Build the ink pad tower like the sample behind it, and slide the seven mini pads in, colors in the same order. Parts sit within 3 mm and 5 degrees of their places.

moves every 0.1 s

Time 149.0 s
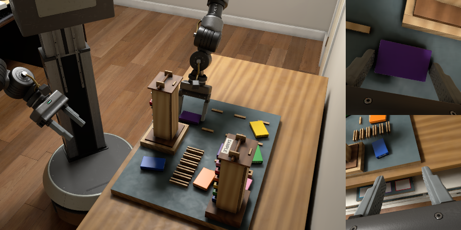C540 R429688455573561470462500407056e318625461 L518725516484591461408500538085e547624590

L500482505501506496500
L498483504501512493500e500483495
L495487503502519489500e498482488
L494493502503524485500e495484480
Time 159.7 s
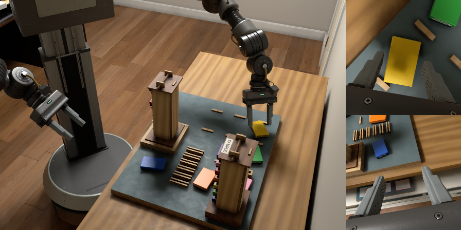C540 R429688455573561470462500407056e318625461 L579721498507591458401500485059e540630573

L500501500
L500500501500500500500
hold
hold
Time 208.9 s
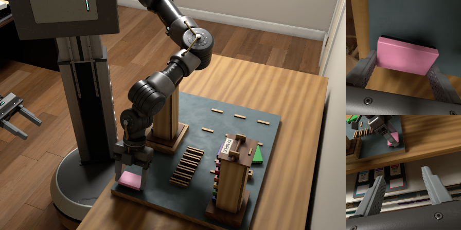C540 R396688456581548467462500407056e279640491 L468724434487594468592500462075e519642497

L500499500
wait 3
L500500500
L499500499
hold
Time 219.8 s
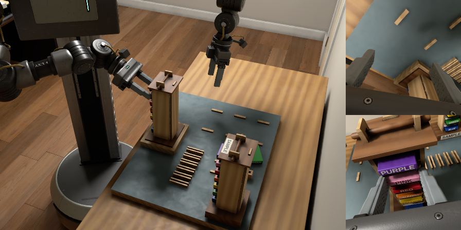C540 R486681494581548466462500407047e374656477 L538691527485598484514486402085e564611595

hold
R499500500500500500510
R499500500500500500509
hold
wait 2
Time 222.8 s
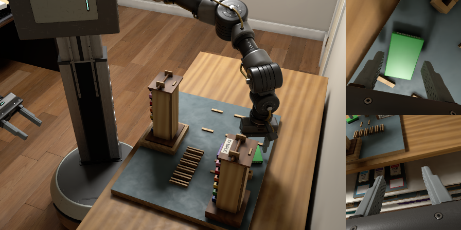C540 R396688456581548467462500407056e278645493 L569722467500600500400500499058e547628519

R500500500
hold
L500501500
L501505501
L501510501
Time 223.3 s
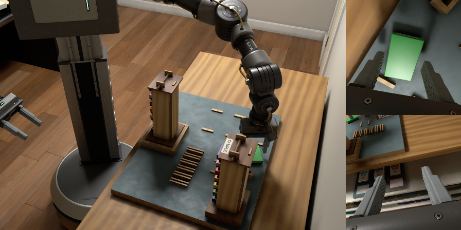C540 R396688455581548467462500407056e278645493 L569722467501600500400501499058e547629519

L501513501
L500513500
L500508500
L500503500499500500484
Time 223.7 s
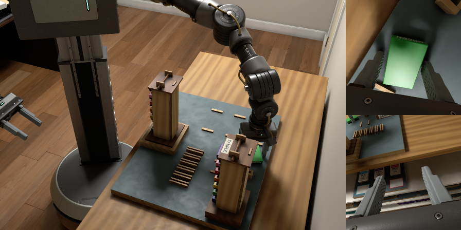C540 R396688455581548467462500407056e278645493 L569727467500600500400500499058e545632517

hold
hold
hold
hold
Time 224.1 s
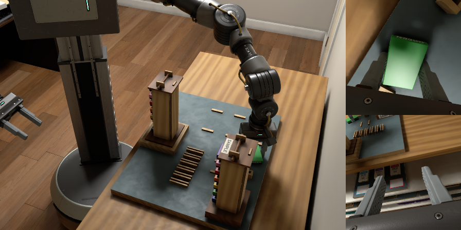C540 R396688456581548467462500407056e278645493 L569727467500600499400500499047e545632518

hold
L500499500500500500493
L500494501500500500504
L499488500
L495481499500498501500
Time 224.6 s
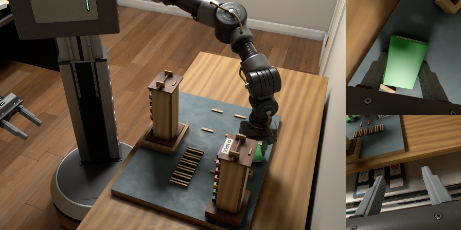C540 R396688455581548467462500407056e278645493 L569725467501600499400501499047e547630519

L487477497500495502500
L472479494500489503500
L456485490501484504500e501491500
L444490487501481504500e498493495
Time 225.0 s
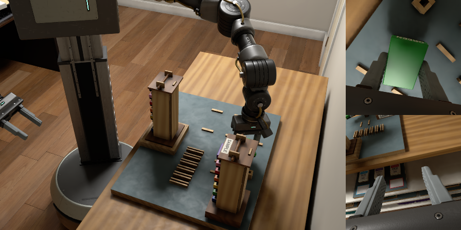C540 R396688456581548467462500407056e278645493 L558717465497600499401497484047e549626521

L438493485501480504500e494493491
L436494484501479504500e490497485
L435496484502479504500e485496480
L436497483502478502500e481498477
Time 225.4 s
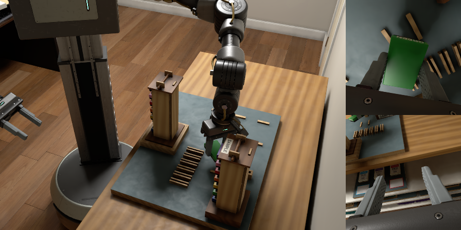C540 R396688455581548467462500407056e278645493 L532715458492600499410493456047e545624515

L438498482502478500500e477497475
L439499481502478499500e472499472
L440501479502477498500e465498468
L444507477501476496500e458502465
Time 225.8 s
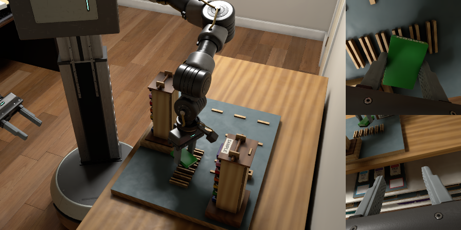C540 R396688455581548467462500407056e278645493 L506714450494600500429495430047e533623503

L450512477501476495500
L461519480501477496500
L472522483500481497500
L484519489500487498500
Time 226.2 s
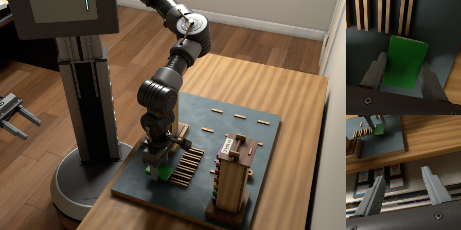C540 R396688455581548467462500407056e278645493 L489721442500600500454500411047e515629491

L491513493500491499500
L497506497
hold
hold
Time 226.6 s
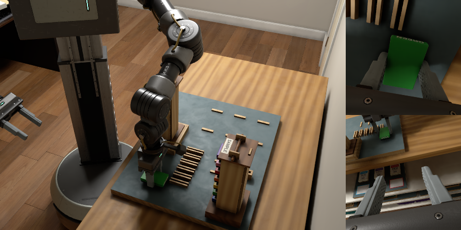C540 R396688455581548467462500407056e278645493 L486725440501600500462500408047e510631490

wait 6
L500500501
hold
hold
L500501501
L500503501
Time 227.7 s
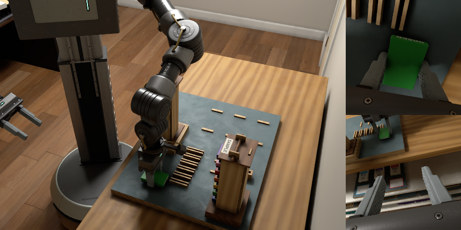C540 R396688455581548467462500407056e278645493 L487725440501600500462500408047e510632490

L500505500
L500506500
L500504500
hold
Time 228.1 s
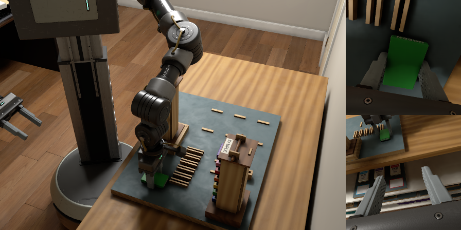C540 R396688456581548467462500407056e278645493 L487727440501600500461501408047e510633490

hold
L500500500500500500510
hold
hold
hold
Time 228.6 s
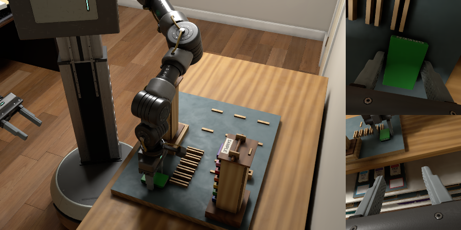C540 R396688455581548467462500407056e278645493 L487727440501600500461501408057e510633490

R503500500500500500504 L500497500
R508502499 L500490500
R518506498 L498480501499500500500
R529511497 L495470504
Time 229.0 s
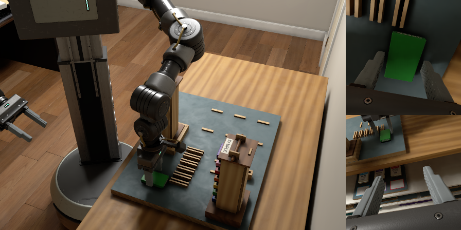C540 R401690455581548467462500407060e281647491 L486722441501600499461500408057e511630490

R541516495 L489459508499502502500e514465502
R551519494e547523477 L481450514499503503500e512449501
R557522492e554524478 L475444520499503502500e508443502
R559523490500500500500e557523481 L471442523500503502500e503445503
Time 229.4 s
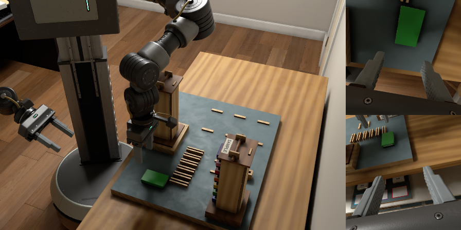C540 R423698452581548467463500407060e300656482 L477700447498600497458497409057e516612491

R559524487e559521485 L471441524500503502500e498444505
R558524485 L472441523e494445506
R559524485 L472438522501502500500e488443507
R558523486500501500500 L474439522e485446509
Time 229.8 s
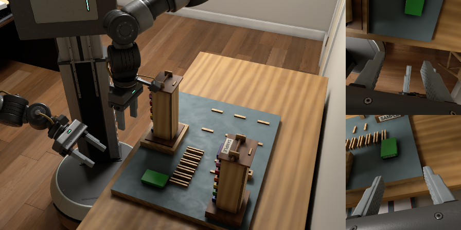C540 R447708445582548467463500407060e325664477 L466676456497600497455496411057e515589493

R559523488 L475437521502501499500e481443513
R559521491 L477437521502501498500e479445516
R555517495499501500500 L479441519502501498500e477446519
R547514500 L482449517502500498500e480455518
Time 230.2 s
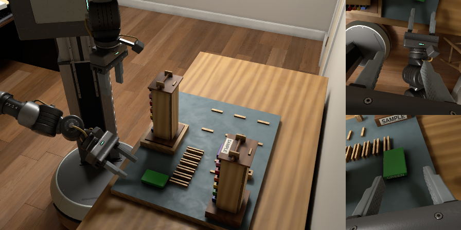C540 R471716442581547467462500408060e351668478 L457651464500600499454499411057e507567500

R536511502 L486460514e485469514
R523507502 L490474509
R512504501 L494487505
R505502500 L498495501
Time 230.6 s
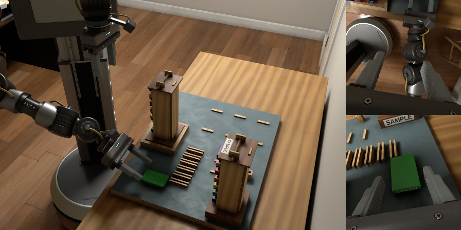C540 R480719443581547466462500408060e364669482 L454641468501600500455500411057e503558504

hold
hold
hold
R499506501
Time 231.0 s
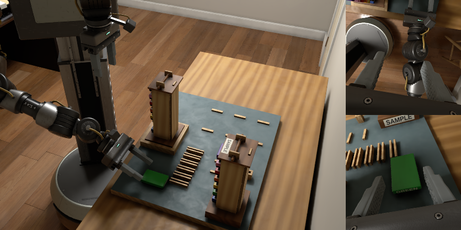C540 R480719443581547466462500408060e364669482 L454641468500600500455500411057e503557504

R499512501500500501500
R499515501
R500514500
R499510500
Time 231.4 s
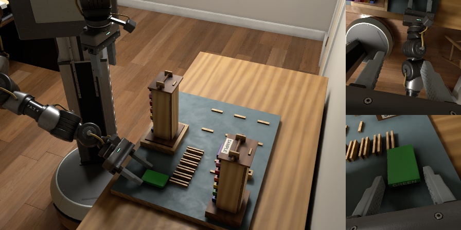C540 R480725443581548466462500408060e366671484 L454641468500600500455500411057e503557504

R500503500500500500482
hold
hold
hold
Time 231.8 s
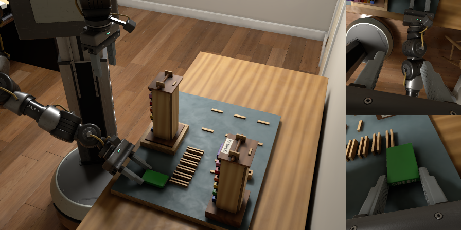C540 R480725443581548466462500408047e366671484 L454641468500600500455500411057e503557504

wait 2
R499499500500500500493
R499494500500500500504
R500488501
R499481504
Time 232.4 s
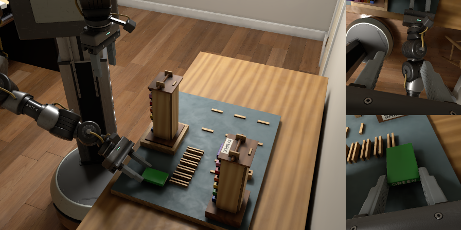C540 R480722444581548466462500408047e365670483 L454641468500600500455500411057e503557504

R497477509500499499500
R493478521499499498500
R488483535498498498500
R481489547499498497500
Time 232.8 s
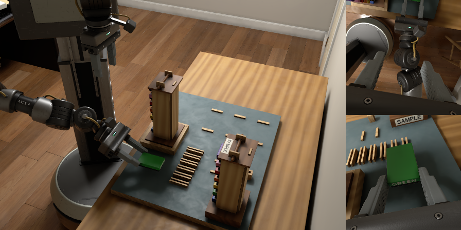C540 R476714454582546467463499407047e357670481 L454641468500600500455500411057e503557504

R477492551499499497500
R473495554
R471497555
R470498555
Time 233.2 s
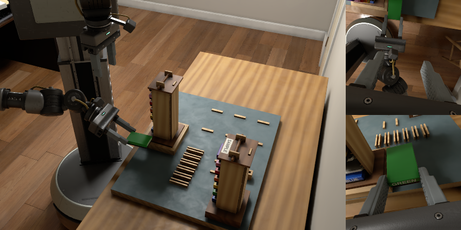C540 R464712477583544467463499407047e344677485 L454641468500600500455500411057e503557504

R474499553501500501500
R487498547502501502500
R502498540
R516498532501501502500
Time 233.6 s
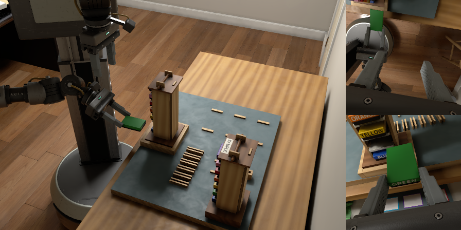C540 R460711495582546467463500407047e340684492 L454641468501600500455500411057e503557504

R524499525
R523499518
R515499510
R507499504
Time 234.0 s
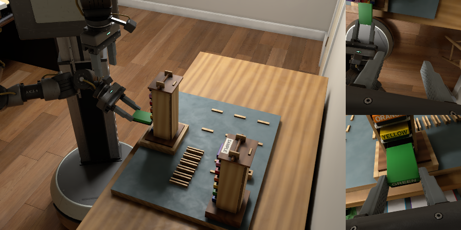C540 R469711502581548466462500407047e350688497 L454641468500600500455500411057e503557504

hold
L499500500
hold
hold
R503499499
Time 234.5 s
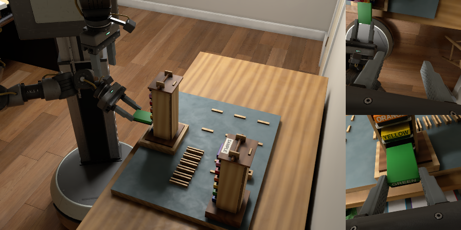C540 R469710502581548467462500407047e351688497 L454641468500600500455500411057e503557504

R506499497
R508499496
R510500496
R514500495
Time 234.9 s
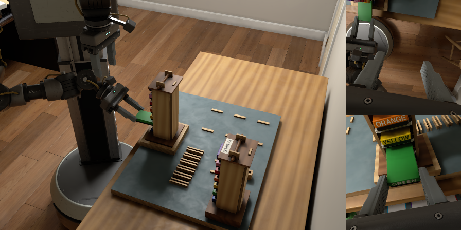C540 R472710500581548466462500407047e353687497 L454641468500600500455500411057e503557504

R518499493
R524499490
R528500489
R524500490
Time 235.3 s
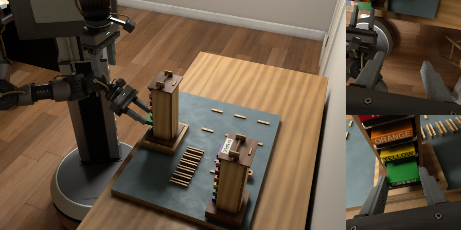C540 R482710496581547466462500408047e361685497 L454641468500600500455500411057e503557504

R516500493
R507500496
R502501499
hold
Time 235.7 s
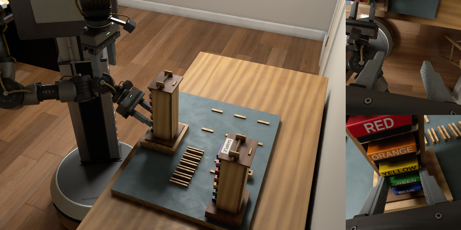C540 R486711494581548466462500407047e365684497 L454641468500600500455500411057e503557504

hold
hold
hold
hold
R500500500500500500510
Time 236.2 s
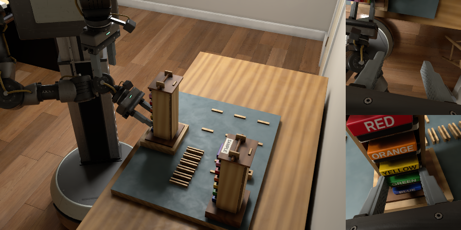C540 R486711494581547467462500407047e365684497 L454641468500600500455500411057e503557504

R500500500500500500509
hold
hold
R498499501
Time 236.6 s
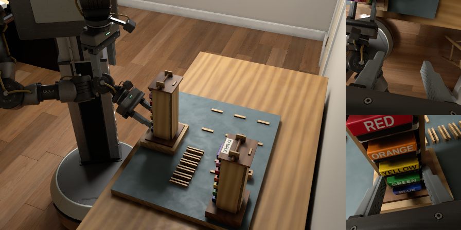C540 R486711494581547467462500407056e365684497 L454641468500600500455500411057e503557504

R493497503
R487495505
R480491508
R475484510
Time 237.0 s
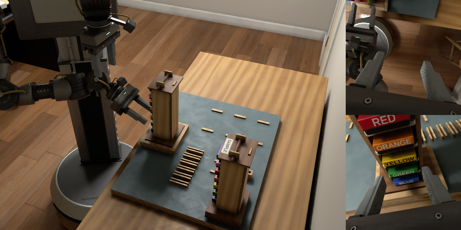C540 R480708497581547467462500407056e361685496 L454641468500600500455500411057e503557504

R472474512
R472471512e481500495
R475472511
R481478508
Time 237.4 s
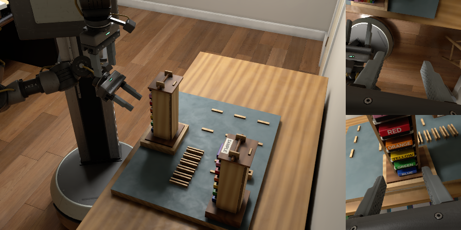C540 R469696502581547467462500407056e353685493 L454641468500600500455500411057e503558504

R487485505
R492492503
hold
hold
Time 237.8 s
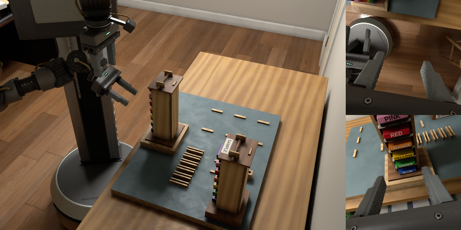C540 R466693503581547466462500407056e351684492 L454641468500600500455500411057e503558504

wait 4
R501500501
hold
hold
hold
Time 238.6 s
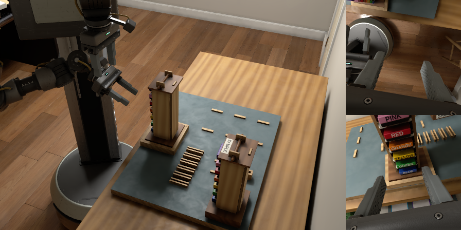C540 R466693503581547467462500407056e351684493 L454641468500600500455500411057e503558504

hold
hold
hold
hold
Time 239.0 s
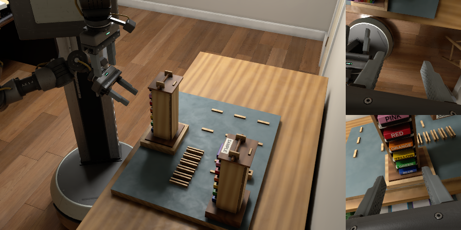C540 R466693503581547467462500407056e351684493 L454641468500600500455500411057e503558504

hold
hold
